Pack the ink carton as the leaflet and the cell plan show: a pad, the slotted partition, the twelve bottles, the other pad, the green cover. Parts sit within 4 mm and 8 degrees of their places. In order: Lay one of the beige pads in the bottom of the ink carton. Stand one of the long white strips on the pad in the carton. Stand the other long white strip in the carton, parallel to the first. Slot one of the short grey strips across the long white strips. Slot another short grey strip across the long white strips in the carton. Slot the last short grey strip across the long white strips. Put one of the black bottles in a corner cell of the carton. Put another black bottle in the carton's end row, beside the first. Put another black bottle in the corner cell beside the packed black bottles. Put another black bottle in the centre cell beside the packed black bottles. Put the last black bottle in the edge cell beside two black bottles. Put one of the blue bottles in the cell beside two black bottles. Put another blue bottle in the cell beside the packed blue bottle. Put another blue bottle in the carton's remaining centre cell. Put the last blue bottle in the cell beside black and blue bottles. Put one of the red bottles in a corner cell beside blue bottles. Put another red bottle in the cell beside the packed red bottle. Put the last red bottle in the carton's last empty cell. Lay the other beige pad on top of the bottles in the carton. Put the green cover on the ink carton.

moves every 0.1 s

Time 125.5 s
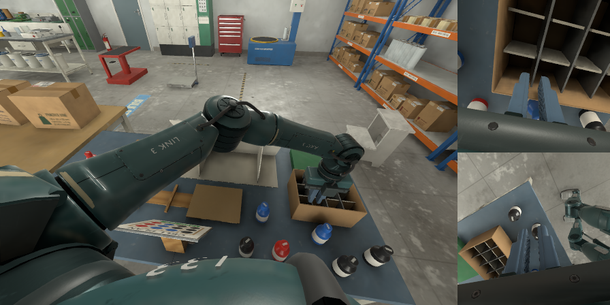C543 R611568264500600500461500408012e631533194 L569619326500600500599500485018e498542316 E523543

L483473501499498500500
L468483503498494500500
L455493504497491501500
L445499504495489501500
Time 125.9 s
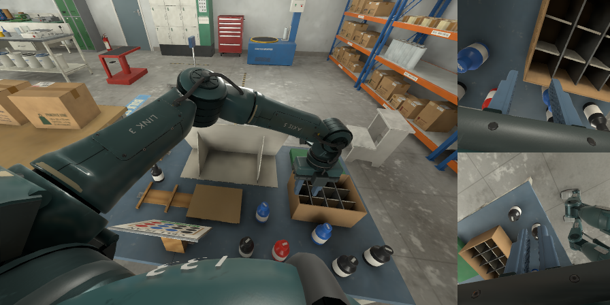C543 R611568264500600500461500408012e631533194 L557612326500600498600500493042e485534324 E523543

L439500504495488501500
L437500505495487500500e439489517
L436500505496487500500e440488511
L436500505495488500500
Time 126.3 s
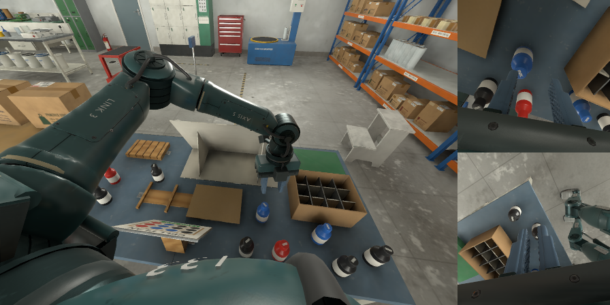C543 R611568264500600500461500408012e631533194 L530612328502600492599499512042e460529332 E523543

L436500505495488500500
L437500506496488500500
L437501506496488500500
L437500506495488500500e437500484
